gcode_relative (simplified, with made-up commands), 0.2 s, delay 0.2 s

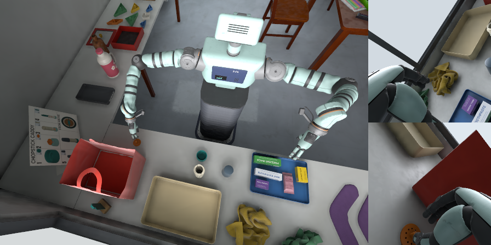R 475 -505 107, 0 0 -100, 98 20 0, 26, tips 13 20 104, 18 59 105, 3 59 105. L 464 342 394, 0 0 -100, -96 29 0, 81, tips 13 10 103, 18 -89 104, 3 -89 105. Base. Camera 789 -21 1183, -39 -17 -91, -24 97 -7

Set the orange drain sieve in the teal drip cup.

T1 G91 G1 X10.2 Y-22.1 Z-17.6 A-0.3 B-0.2 C0.4 S26.2
T2 G91 G1 X0.4 Y-0.5 Z0.0
